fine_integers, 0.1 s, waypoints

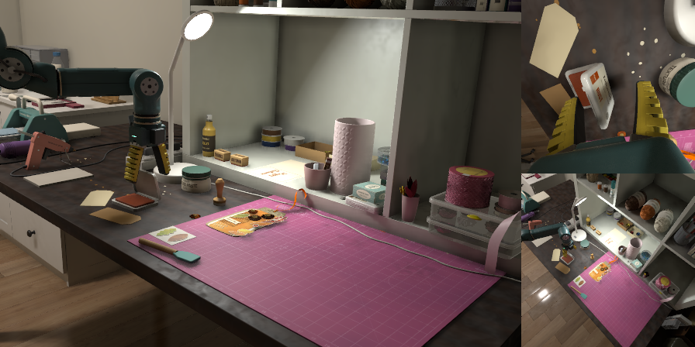R 152 213 802, 0 0 -100, -9 100 0, 82. Base. Camera 1228 -524 1197, -65 70 -28, 72 69 4
15220,21328,80234,1488,-31339,44,8196,0,0,0

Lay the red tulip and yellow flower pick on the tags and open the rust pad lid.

15207,20762,80434,1494,-31363,39,4204,-15,-1,0
